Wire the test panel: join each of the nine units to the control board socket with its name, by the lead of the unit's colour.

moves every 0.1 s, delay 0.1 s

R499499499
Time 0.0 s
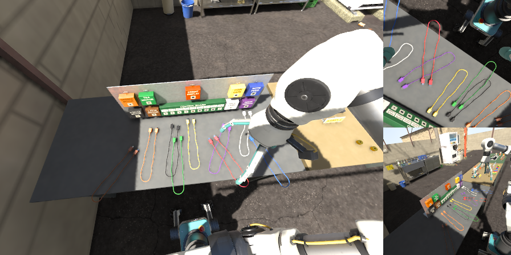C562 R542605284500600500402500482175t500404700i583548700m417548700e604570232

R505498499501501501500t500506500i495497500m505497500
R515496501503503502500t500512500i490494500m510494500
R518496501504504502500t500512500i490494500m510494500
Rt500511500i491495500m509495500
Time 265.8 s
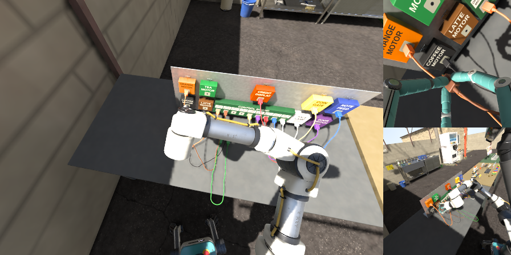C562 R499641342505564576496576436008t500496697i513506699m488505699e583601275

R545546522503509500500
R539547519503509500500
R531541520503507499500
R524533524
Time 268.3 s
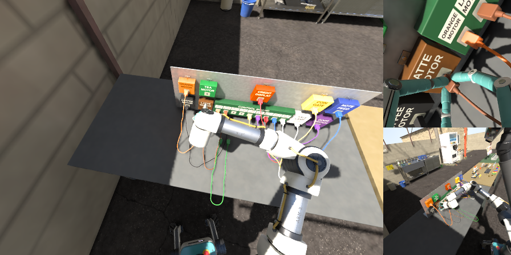C562 R518664362513560579488580441008t500496697i513506699m488506699e593614277

hold
hold
hold
hold
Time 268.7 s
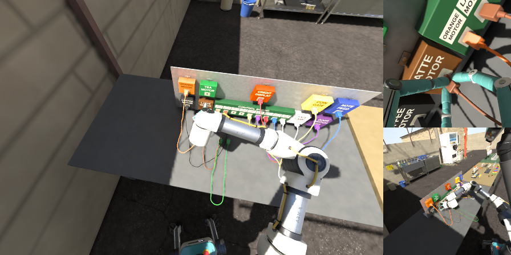C562 R518664363513560579489580441008t500497697i513507699m488506699e593614277

R501499504t500510496i477487490m524488490
R502499506
R502499507
R502499507
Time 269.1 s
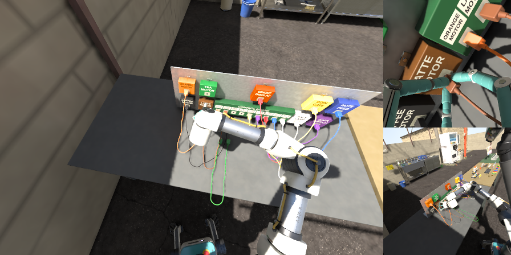C562 R518664364513560579489580441007t500498696i513506699m488507699e593615277

R502500507
R502500506
Rt500508497i476489490m522486490
R502500505501501499500
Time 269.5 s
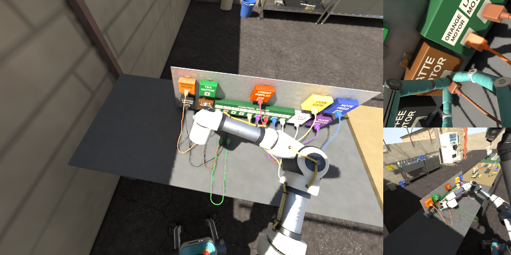C562 R519664365513560579489580441007t500499696i513506699m488507699e594615278

hold
hold
Rt500507498i476489490m524486490
R501500503t500503499i487494495m512493495
R500499501t500499500i500500501m501500500
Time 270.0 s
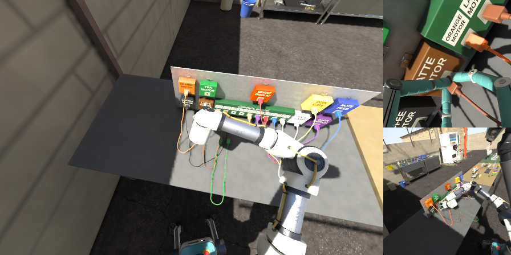C562 R519664365514560579489580441006t500499696i513506699m488506699e593615278

R499499500i501500500m499501500
R498499498t500498500i501501500m499501500
R498498497t500497500i501501499m499501499
Rt500496501i502501500m498501500
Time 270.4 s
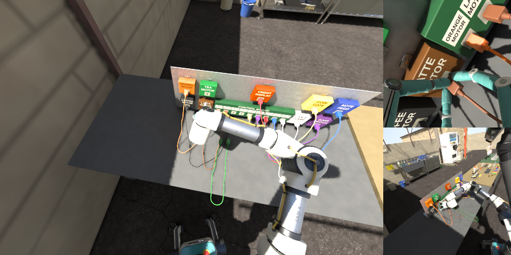C562 R519664364514559579489580442010t500498695i515507699m486507699e593614277

R498499495503500500500t500487502i506505500m494504500
R498502490507500499500t500486503m495503500
R497506485511500498500t500488502i503503500m498502500
R497508482514500497500t500493502i499500500
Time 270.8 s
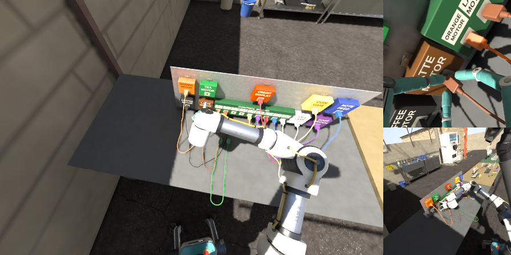C563 R518664363514556582489583445028t500484698i521511699m481511699e593615277

R496509482515500496500i498499500
R497508483514500496500
R497505486511500498500e495503503
R498502491e496502502
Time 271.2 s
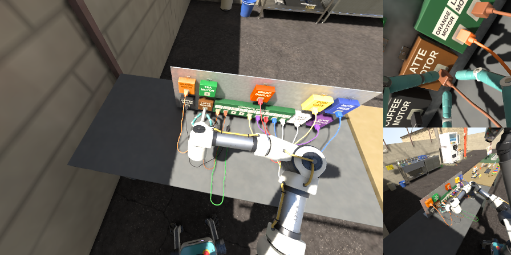C563 R517666358516541590493591460030t500479699i519511699m482511699e592616278

Re498501501
hold
hold
hold
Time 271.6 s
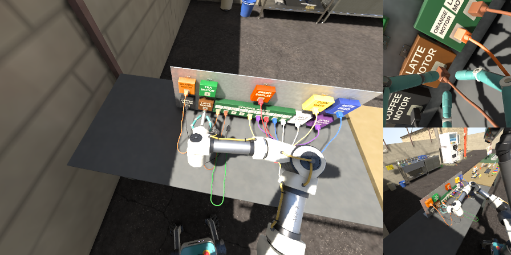C562 R517666356516538591492593463030t500479699i519511699m482511699e591615278

R500501499506500498500t500505500i496498500m503498500
R500504498512500497500
R500506498516499496500t500505500i496498500m503498500
R499506498517499496500t500505500i496498500m503498500e486503506
R500503498512500497500t500505500i496498500m503498500e486495503
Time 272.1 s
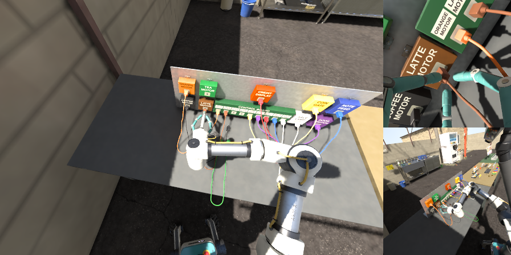C562 R518667356517528594495596472021t500484699i515509699m484509699e590616279

R499501498507500498500t500505500i496498500m503498500
R499498499t500505500i496498500m503498500
Rt500505500i496498500m503498500
Rt500505500i496498500m504498500
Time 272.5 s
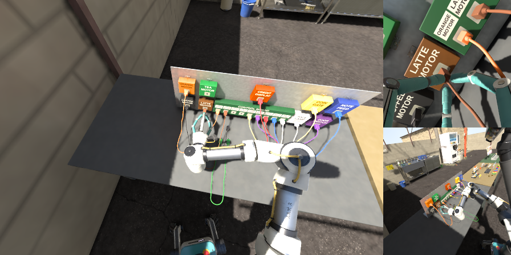C562 R518668357517517597498599483009t500491699i510506699m489506699e586615281

R500499500t500499500i496498500
R499497500t500498500i496498500m504498500e499498500
R499495501i500499500m504498500
R498494501t500505499i496497498m504498499
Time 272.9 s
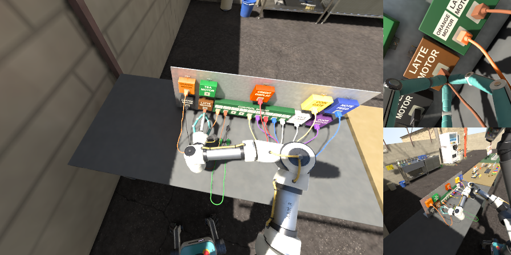C562 R518668357517517597498598483005t500492699i507504700m491505699e585614280

R499493501t500509497i490494495m509495496
Rt500513495i484491493m514492493
hold
hold
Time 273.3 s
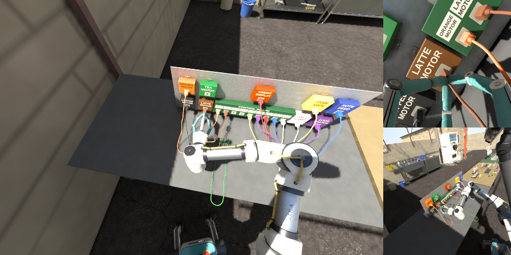C562 R518666357517517597498598483001t500495698i507504699m493504699e586613279

hold
R500498503
R500497505
R501497508
R502498510
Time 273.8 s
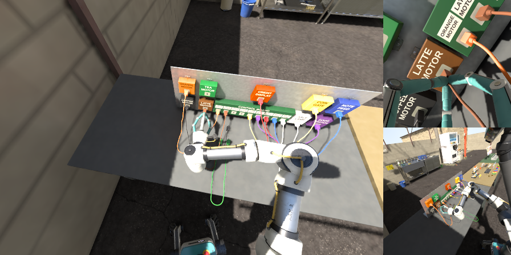C562 R518666358517517597498598483001t500495698i507504699m493504699e586613280

R503499511
R503500513
R503500511
R504501513
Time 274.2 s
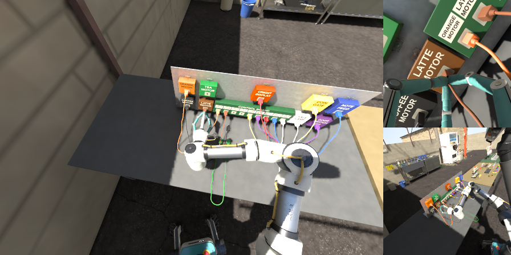C562 R518666360517518597498598483001t500495698i507504698m493504698e586614280

R504501513
R504501513
hold
hold
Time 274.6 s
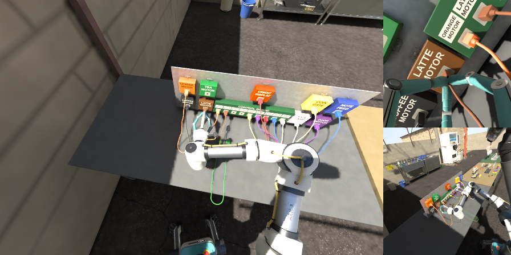C562 R518666361517518597498598483001t500495698i507504698m493504698e587614281

R502500508t500508497i488493496m511494496
R501500504t500498500i497498499m502499499
R500499501t500487501i508504501m492505501
R499498499t500483502i512507502m489507502
Rt500483502i513508502m488508502
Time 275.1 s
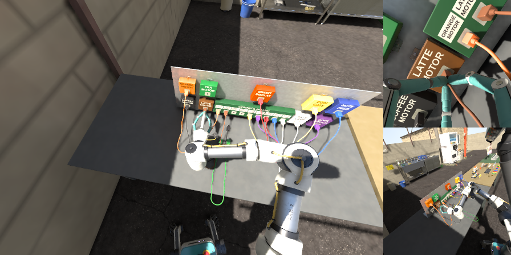C562 R518666360517518597498598483005t500492698i508504697m491504697e587614280

R498496497t500494501
R497489492498501501500i502501500m498501500
R498481487494502502500i499500500m501499500e503487494
R506473476489503503500t500501500
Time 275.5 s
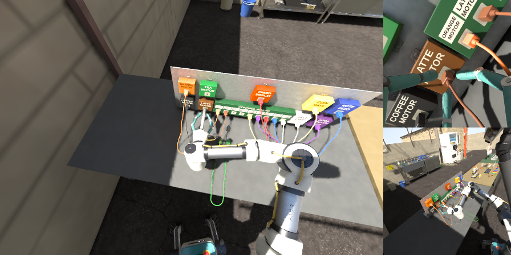C562 R518665358517518597497598482034t500477700i520511699m480512699e586613279

R518471466485504504500
R532479458482505505500
R542488455480506505500
R548495453479506505500e550498472
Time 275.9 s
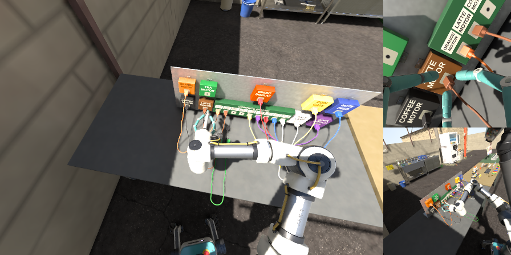C562 R525658348520535591491593466031t500478700i519511699m481511699e598607272

R551497453478506506500e551502469
R551498452478507506500e553506467
R550500454478507506500e548511468
R544510460482505504500e542516472
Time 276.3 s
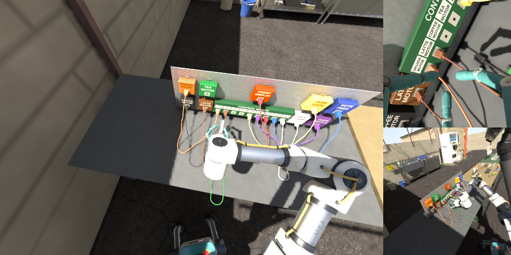C562 R542659331523558578482581445031t500478700i519511699m481511699e615608261

R536522467486504503500e535520478
R523533478e523520488
R511537488496502501500
R502533496498501500500
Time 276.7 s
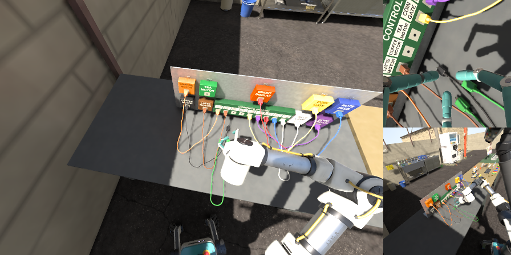C562 R553667320524570568477572434031t500478700i519511699m481511699e623613256

R499524499
R499514499
hold
hold
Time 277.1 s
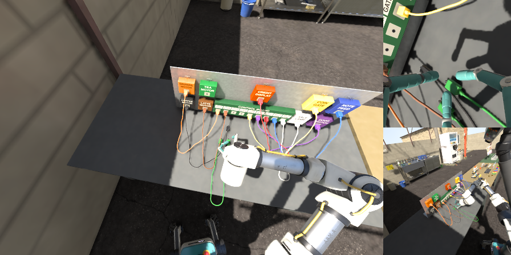C562 R554675319524571567477571433031t500478700i519511699m481511699e623615257

hold
hold
R500501506500499500500t500499500
R499504512500498500500
R493504516
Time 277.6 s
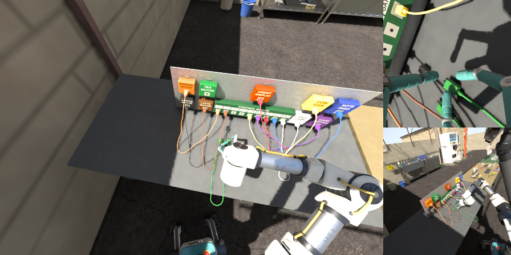C562 R554675321524571567477571433031t500478700i519511699m481511699e624616257

R485502515501498500500
R478499512
R475499509
R475501506e480495516
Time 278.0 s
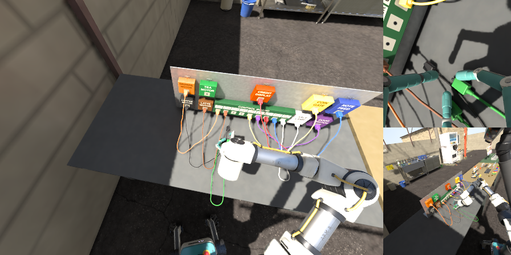C562 R549677326523570567478571433031t500477700i519511699m481511699e618616261

R476502503e480496515
R480505495m500501500e485496511
R485509487
R489509486
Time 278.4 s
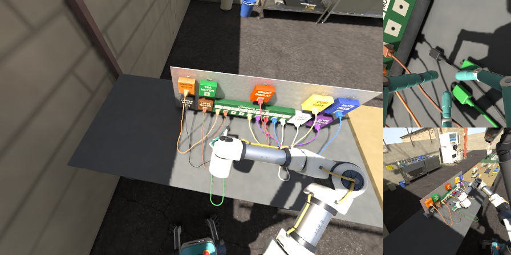C563 R542678326523570567478571433031t500477700i519511699m481511699e612614266

R491508488
R494505495
R496502497
hold
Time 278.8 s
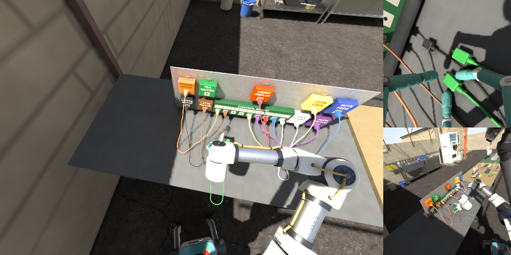C562 R539681324523570568478571433030t500477700i520510699m482510699e610614268

Rm498502501
Ri500503501m498503501
hold
Rt500506500i495500501m503500501
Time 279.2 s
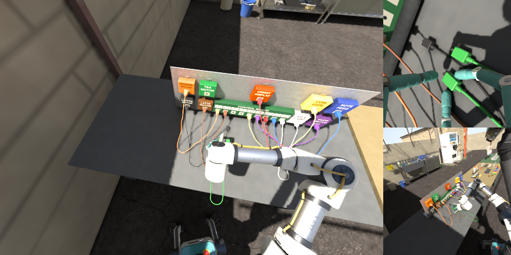C562 R539681324523570568478571433030t500477700i519509699m482509699e610615268

Ri495500500m503499501
Rt500506500i495499500m504499501
Rt500506500i495498500m505498500
Rt500506500i495499500m505498500
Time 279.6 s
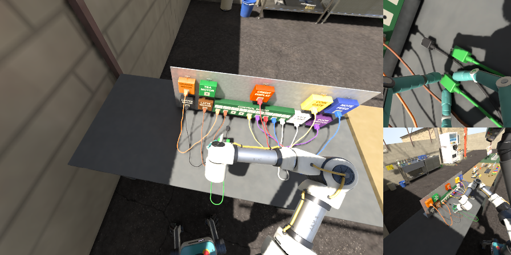C562 R539682324522570567478571433020t500484700i515507699m485507700e610615268

Rt500506500i499501500m501501500
Rt500506500
Rt500502500
Rt500507497i489495496m511495496
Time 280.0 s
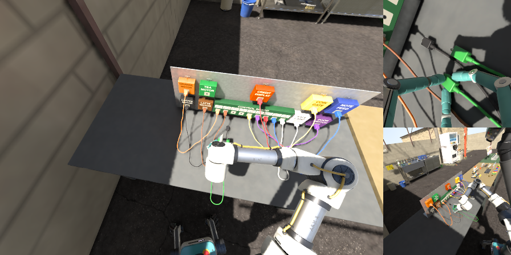C562 R539682324522570568478571433015t500491700i515507700m486507700e610615268

Rt500507497i488494496m512494496
Rt500508497i487493496m513493496
Rt500508497i486493495m514493495
Rt500509497i485493495m515493495
Rt500510496i484492494m517492494
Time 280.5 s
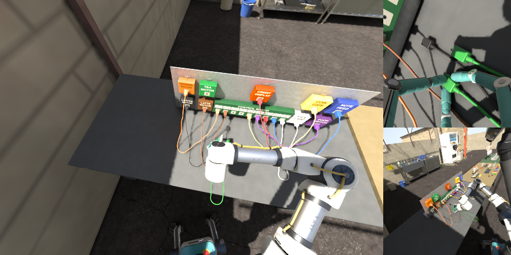C562 R539682324522570568478571433011t500493699i513506699m487506700e610615268

Rt500511496i482492494m518491494
Rt500512496i481491493m519491493
R502495498t500512495i480490492m520490492
R506488497t500513495i479490491m522489491
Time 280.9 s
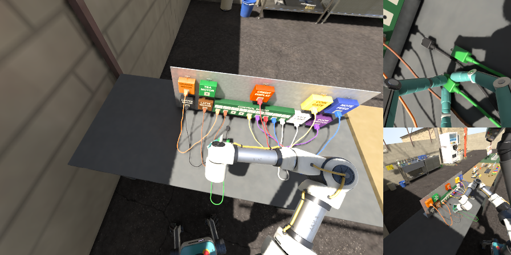C562 R539682324522570568478571433010t500494698i513505699m487505700e610615268

R511477495t500514494i477489490m523489490
R516464493501499500500t500514494i476488489m525488489
R514453495502498500500e520489478
R505444501503497499500e512483482
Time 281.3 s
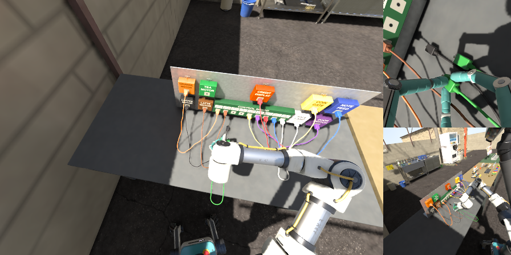C562 R543674322522570568478571433008t500496697i513505699m487505700e616612263

R489442512503496499500
R474446524503496499500
R464453532504495499500
R460459538504495499500
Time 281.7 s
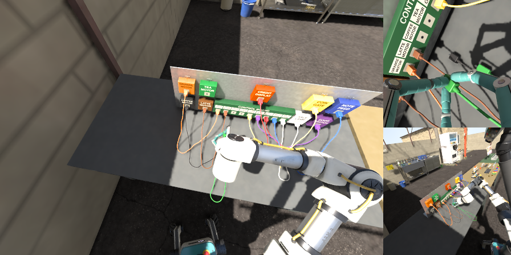C562 R539655327519568571482574435008t500496697i513505699m487505700e611605262

R459459539505495499500
R459459538505495499500e463483513
R461461537505495499500
R464464536504496499500
